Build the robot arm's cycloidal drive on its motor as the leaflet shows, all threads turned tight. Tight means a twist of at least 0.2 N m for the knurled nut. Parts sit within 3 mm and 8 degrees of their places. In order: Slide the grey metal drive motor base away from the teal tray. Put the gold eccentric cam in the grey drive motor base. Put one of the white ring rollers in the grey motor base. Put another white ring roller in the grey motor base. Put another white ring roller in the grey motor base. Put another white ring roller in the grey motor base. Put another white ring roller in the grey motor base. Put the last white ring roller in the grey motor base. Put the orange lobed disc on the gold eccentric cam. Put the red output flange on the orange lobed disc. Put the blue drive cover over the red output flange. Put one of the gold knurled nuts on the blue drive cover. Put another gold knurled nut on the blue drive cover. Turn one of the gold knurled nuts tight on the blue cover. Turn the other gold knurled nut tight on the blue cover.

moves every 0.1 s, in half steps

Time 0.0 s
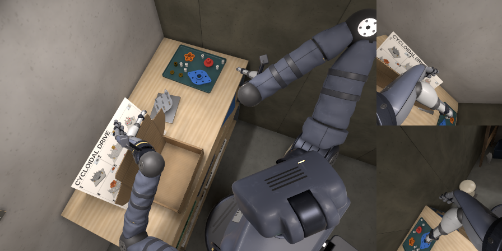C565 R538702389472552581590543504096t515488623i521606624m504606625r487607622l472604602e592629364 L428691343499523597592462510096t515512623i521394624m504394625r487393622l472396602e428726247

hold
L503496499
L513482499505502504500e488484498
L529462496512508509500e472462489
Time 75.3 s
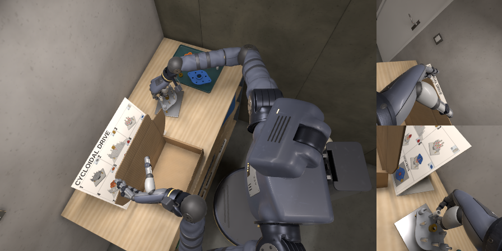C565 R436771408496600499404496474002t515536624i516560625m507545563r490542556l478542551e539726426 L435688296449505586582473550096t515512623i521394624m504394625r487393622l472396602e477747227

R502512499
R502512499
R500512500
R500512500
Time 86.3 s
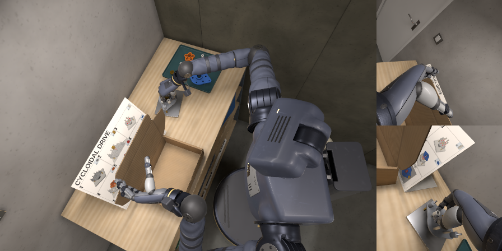C565 R445775406494600498402493479002t515536624i516560625m507545563r490543556l478542551e550727426 L435688296449505586582473550096t515512623i521394624m504394625r487393622l472396602e477747227

R500510500
R500510500
R502510499
R499510498
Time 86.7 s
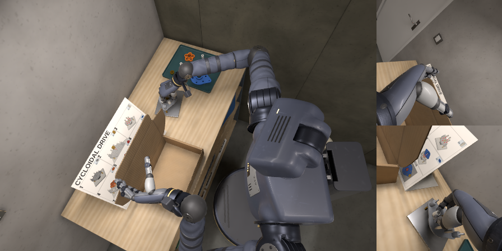C565 R445778406494600498402493479002t515536624i516560625m507545563r490543556l478542551e550728425 L435688296449505586582473550096t515512623i521394624m504394625r487393622l472396602e477747227

R499512498
R500510500
R502508499t503513496m500500499
hold
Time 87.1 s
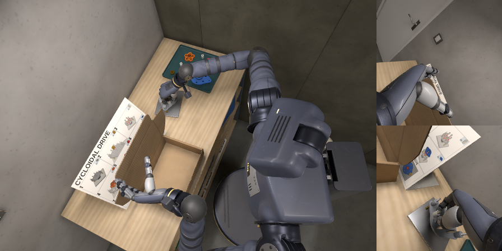C565 R445780406493600498402493479002t515536624i516560625m507545563r490543556l478542551e550729425 L435688296449505586582473550096t515512623i521394624m504394625r487393622l472396602e477747227

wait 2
Rt503511497i502489497
Rt501504499i501496499
Rt500499500i500501500
Rt500498500i500502500
Rt500497500i499503500
Rt500497500
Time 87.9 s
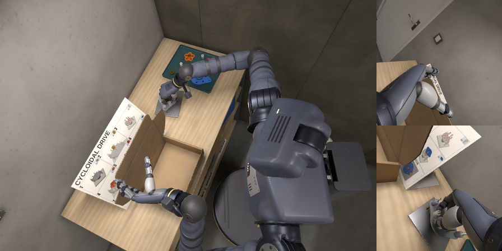C565 R445780406494600498402494479005t514534624i516562625m507545562r490543556l478542551e550729425 L435688296449505586582473550096t515512623i521394624m504394625r487393622l472396602e477747227

hold
Rt500497500m500499505r500498504l500499503
R498496501m500499504r500499503
R498472501t501498500m500499508r500498507l501498506
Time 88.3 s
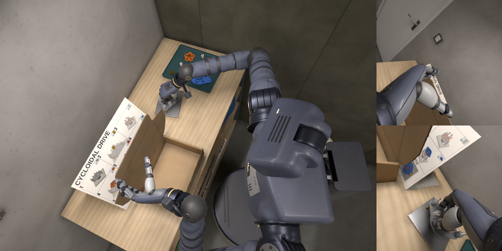C565 R445779406494600498402494479009t514530624i515565626m507544566r490542559l478540553e550729425 L435688296449505586582473550096t515512623i521394624m504394625r487393622l472396602e477747227

R501444502m500500504r500500504l501499503
R503436514500508500500m500500503r500500504
R506448531499520498500m500500502r500500502l500500502
R509470545499530498500r500500502
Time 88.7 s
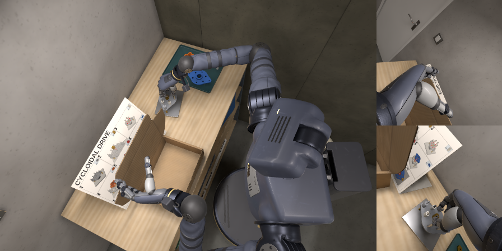C565 R446767411494600499401494489010t515529624i515565626m507543570r490541563l478539557e551724427 L436688296449505586582473550096t515512623i521394624m504394625r487393622l472396602e477747227

R509490554500534500500m500500502r500500502
R511500558500536500500m500500502r500500502l500500502
R511502560502538499500m499500502r500499501
R510502559502538499500m499500502r500499501
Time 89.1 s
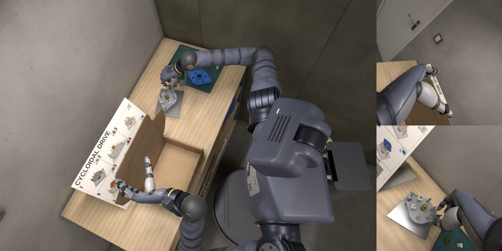C565 R448767424494600500402494516010t515529624i515565626m506543573r490541566l478539559e555727425 L436688296449505586582473550096t515512623i521394624m504394625r487393622l472396602e477747227

R510502559502536499500l501500501
R510504559500536500500m500501501
R511506558500538500500
R511510558502538499500
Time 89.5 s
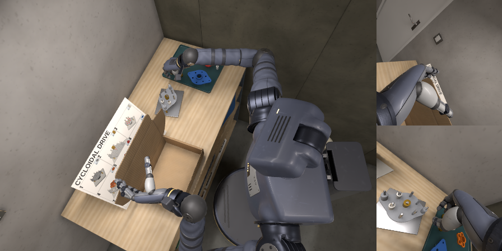C565 R450768435494600501408494540010t515529624i515565626m506544574r490540566l479539560e555730423 L435688296449505586582473550096t515512623i521394624m504394625r487393622l472396602e477747227

R510512559502536499500m500500501
R511516560502538499500e493504499
R511518560500538500500
R511522560500536500500
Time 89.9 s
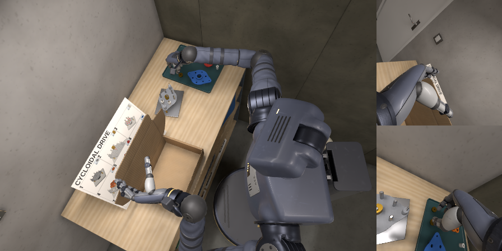C565 R453772450495600503425495566010t515529624i515565626m506543574r490540566l479539560e554732423 L435688296449505586582473550096t515512623i521394624m504394625r487393622l472396602e477747227

R511526558500536500500
R510524559502538499500
R510524559502538499500
R510524559502536499500
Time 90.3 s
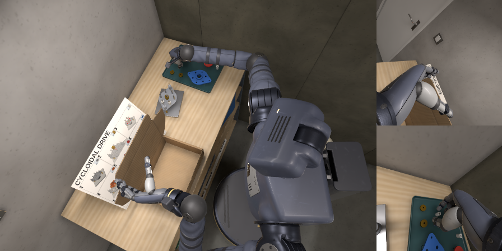C565 R455777463497600504447495584010t515529624i515565626m506543574r490540566l479539560e550735422 L435688296449505586582473550096t515512623i521394624m504394625r487393622l472396602e477747227

R511526558500536500500
R509522550500536500500
R507522542502532499500
R505524529502520499500
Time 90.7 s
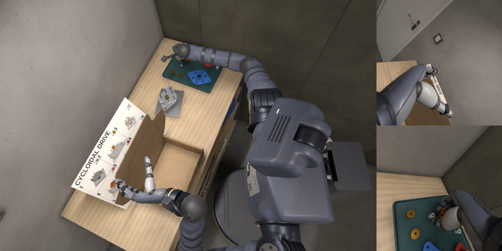C565 R457783473498600505469495595010t515529624i515565626m506543574r490540566l479539560e543737421 L435688296449505586582473550096t515512623i521394624m504394625r487393622l472396602e477747227

R503528519
R502518508
R501508502
hold
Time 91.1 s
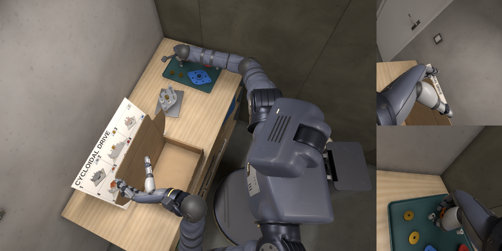C565 R457786475499600505470495595010t515529624i515565626m506543574r490540566l479539560e542738420 L436688296449505586582473550096t515512623i521394624m504394625r487393622l472396602e477747227

hold
hold
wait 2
R501516502500502500500
R501534502
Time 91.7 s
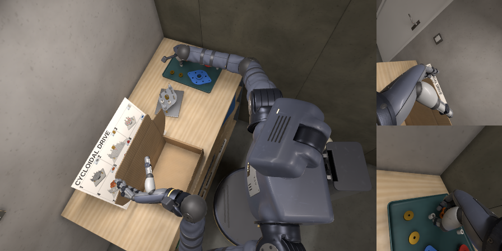C565 R457786475499600505470495595010t515529624i515565626m506543574r490540566l479539560e541739419 L436688296449505586582473550096t515512623i521394624m504394625r487393622l472396602e477747227

R501538502e499508494
R500530500
hold
R502504499
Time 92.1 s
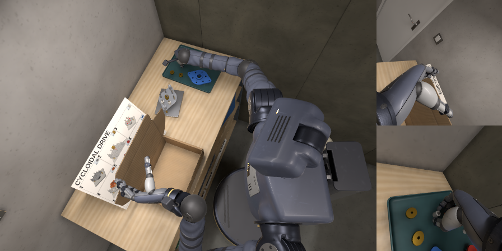C565 R458794475499600505470495595010t515529624i515565626m506543574r490540566l479539560e541741418 L435688296449505586582473550096t515512623i521394624m504394625r487393622l472396602e477747227

hold
hold
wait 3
R497500499
hold
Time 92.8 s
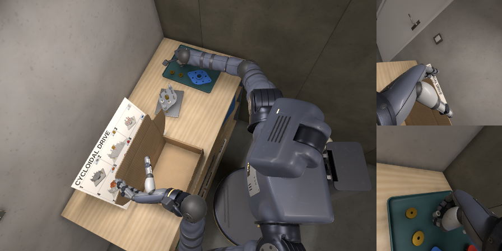C565 R457794475499600505471495595010t515529624i515565626m506543574r490540566l479539560e541741418 L436688296449505586582473550096t515512623i521394624m504394625r487393622l472396602e477747227

hold
hold
Rt500505500i501494500
hold
Ri501494500
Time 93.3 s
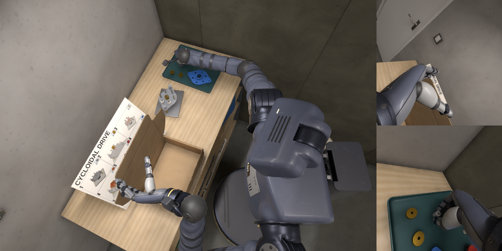C565 R457794475499600505471495595005t515533624i516560626m506544574r490540566l479539560e541741418 L435688296449505586582473550096t515512623i521394624m504394625r487393622l472396602e477747227

Ri500496500
Rt500504499i500494498m500500499l500500499
Rt501509497i502490496m500500497r500500497l500500497
Rt501511497i502490496
Rt501512497i502490497m500500497r500500497
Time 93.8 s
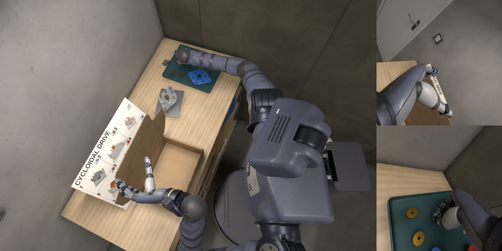C565 R457794475499600505471495595003t515533624i516558625m506544573r490540564l479539558e541741418 L435688296449505586582473550096t515512623i521394624m504394625r487393622l472396602e477747227

Rm500500497r500500497l501501498
Rt501507498i501494498m500500497l501501498
Rt501506498m500500497r500500497l501501498
Ri500493498m500500497r500500497l500500498
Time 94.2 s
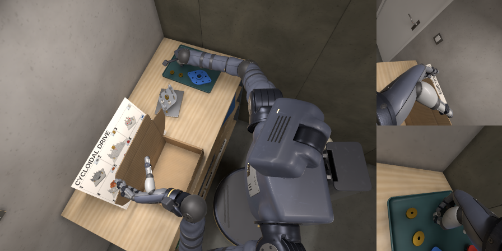C565 R457794475499600505471495595002t515534624i517558626m506544569r490540561l479540555e541741418 L435688296449505586582473550096t515512623i521394624m504394625r487393622l472396602e477747227

R500486496m500500497r500501498l500500498
R498460488500502500500
R495440466500510500500
R489436435500520500500t501508498m500500499r499501499l500501499
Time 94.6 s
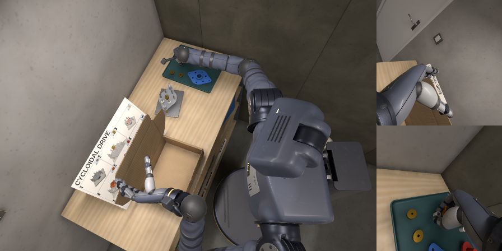C565 R457786472499600505474495596003t515534624i516558626m506544566r490541559l479540553e541739419 L435688296449505586582473550096t515512623i521394624m504394625r487393622l472396602e477747227

R485442415500526500500
R481446408500528500500t502509497i502492497m500501498r500501498
R480448406500528500500t502510497i502490497l500500499e455512488
R482448405497530499500t502512496i502489496m500501498r500501498e446512484
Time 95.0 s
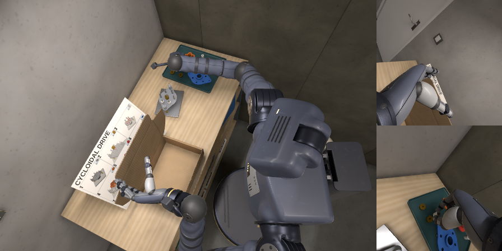C565 R453774453499600506493494600003t515534624i516558626m506545565r490542557l478541552e535742417 L435688296449505586582473550096t515512623i521394624m504394625r487393622l472396602e477747227

R486456416499526498500t502513496i502487495
R487474439499518498500t502514496i502486495m500500499l500501499
R490486457499512498500
R491490464497510499500t502512496i501489496m500500499e477492499
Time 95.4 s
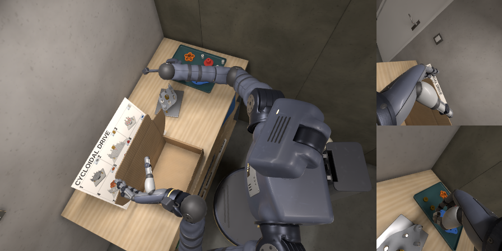C565 R451768440500600506507494600002t515534624i517558625m506545563r490543556l478542551e526745413 L435688296449505586582473550096t515512623i521394624m504394625r487393622l472396602e477747227

R488488461498508501500t501508498i500493498e482458526
R489488460500510500500e485410556
R495494457500514500500t501509497i501491497e478394556
R495500455497518499500t502511497i502489496e468406536
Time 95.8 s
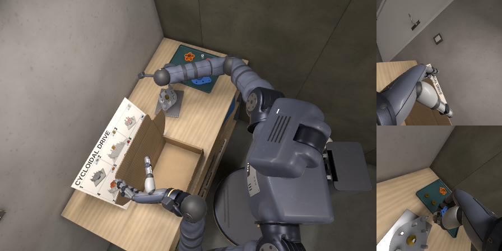C565 R448766430500600506516494599003t515534624i516558626m506545563r490543556l478542551e522730422 L435688296449505586582473550096t515512623i521394624m504394625r487393622l472396602e477747227

R494504453497518499500t502513496i502487495e461422520
R497512465497512499500t502514495i503486495e469446510
R498524480i502487495e485480502
R500522491t502513496i502489496
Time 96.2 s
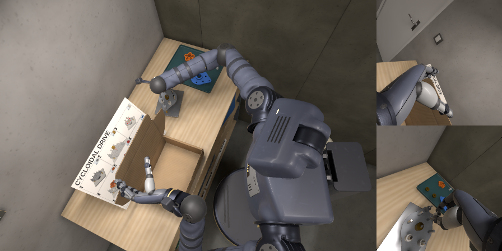C565 R447769422501600505525495597002t516534624i517558625m506545563r490543556l478542551e516719424 L435688296449505586582473550096t515512623i521394624m504394625r487393622l472396602e477747227

R500510496500500500500t501508498i500493498
Rt501506498i501494498m500500501
Rr500500501l501499501
Rm500499502
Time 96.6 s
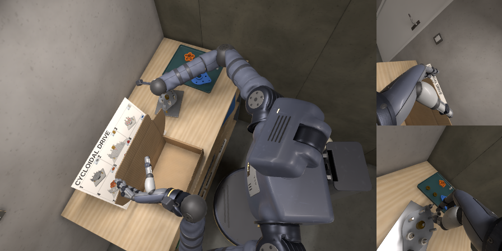C565 R447770422501600505525494597003t516534624i516558626m506545563r490543556l478542551e515719424 L435688296449505586582473550096t515512623i521394624m504394625r487393622l472396602e477747227

R500500500
hold
hold
R500500500
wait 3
R499502498502500499500
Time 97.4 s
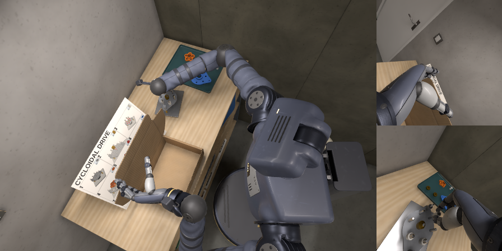C565 R447770422501600505525495597003t516534624i516558625m507544565r490542557l479541552e515719424 L435688296449505586582473550096t515512623i521394624m504394625r487393622l472396602e477747227

R498506497503500498500
R499508498
R500508500
R500510500
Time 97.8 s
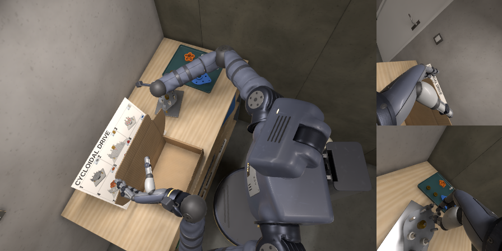C565 R447772422502600507525493597003t516534624i516558625m507544565r490542557l479541552e515720423 L435688296449505586582473550096t515512623i521394624m504394625r487393622l472396602e477747227

R500512500
R500512500
R499510498
R499510498
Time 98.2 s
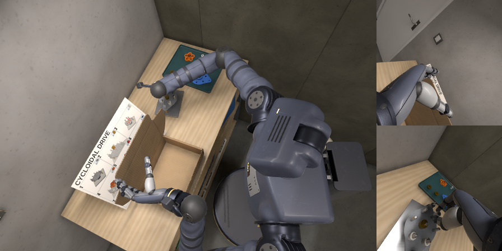C565 R447774422502600507525493597003t516534624i516558625m507544565r490542557l479541552e514721423 L435688296449505586582473550096t515512623i521394624m504394625r487393622l472396602e477747227

R500510500
R502510499
R500510500
R500512500
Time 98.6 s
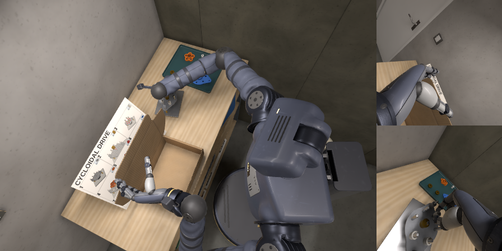C565 R447776422502600507525493597003t516534624i516558625m507544565r490542557l479541552e514722422 L435688296449505586582473550096t515512623i521394624m504394625r487393622l472396602e477747227

R500512500
R500510500
R501510502
R503510501
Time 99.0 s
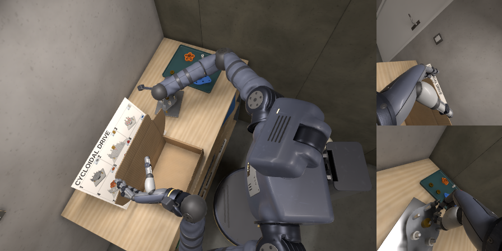C565 R447779422502600507525493597003t516534624i516558625m507544565r490542557l479541552e514723422 L435688296449505586582473550096t515512623i521394624m504394625r487393622l472396602e477747227

R502508499
R500504500
hold
hold
Rt500504499i500496499
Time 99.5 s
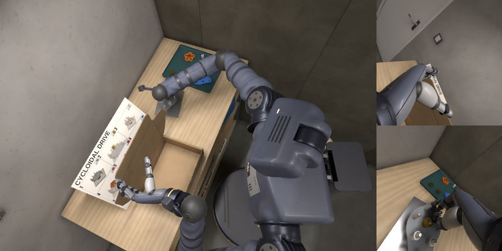C565 R447780422502600507525493597004t516533624i516559626m507544565r490542557l479541552e515723422 L435688296449505586582473550096t515512623i521394624m504394625r487393622l472396602e477747227

Rt500501500i500499500
Rt500499500i500501500
Rt500497500i500502500
Rt500496500i500503500
Rt500497500
Rt500499500i499503500m500500502r500500502l500499502
Ri499503500m500501504r500498503
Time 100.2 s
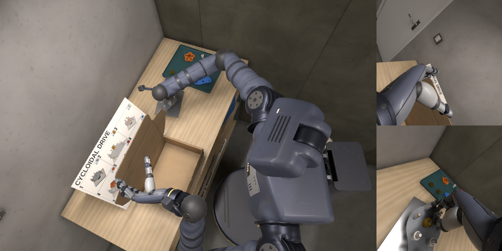C565 R447780422502600507525493597009t516530624i516562626m507544565r490542557l478541552e515723422 L435688296449505586582473550096t515512623i521394624m504394625r487393622l472396602e477747227

R500488500m500500504r500497504l500498505
R500460500m500500504r500498504
R511440508r500498503l500500503
R537442525500496500500t500499500m500500502r500500502l500500503
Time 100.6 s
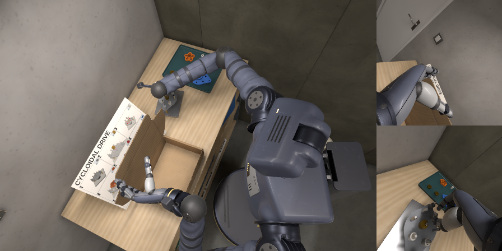C565 R447775422502600507524493597010t516530624i515565626m507544569r490540562l478539557e516721423 L435688296449505586582473550096t515512623i521394624m504394625r487393622l472396602e477747227

R562460541499494498500m500500502r500500502l501500502
R578488555499492498500m500500502
R585510563498490501500m500500502r500500502l501500501
R588520563498490501500m499500502
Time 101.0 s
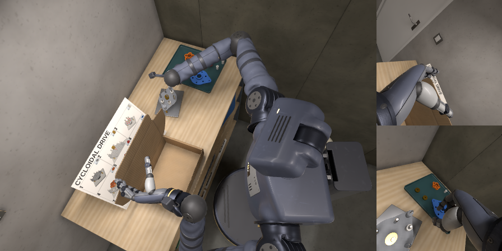C565 R463769434502600507519493598011t515529624i515565626m507544572r490539564l479539559e533707431 L436688296450505586582473550096t515512623i521394624m504394625r487393622l472396602e477747226

R587520562498490501500r500501501
R588518559500490500500m500500502r500501501
R587518562500490500500e554408495
R587520562498490501500e549420489
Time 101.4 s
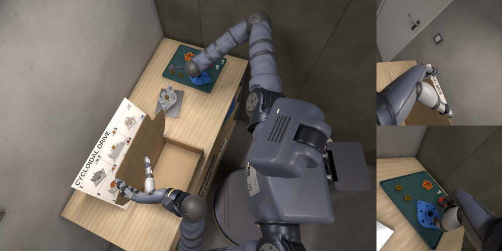C565 R480773445501600507512493599011t516529624i515565626m506544574r490540566l479539560e547686432 L435688296449505586582473550096t515512623i521394624m504394625r487393622l472396602e477747226

R587520562498490501500
R587520562498490501500
R583522559498492501500
R572526552500492500500
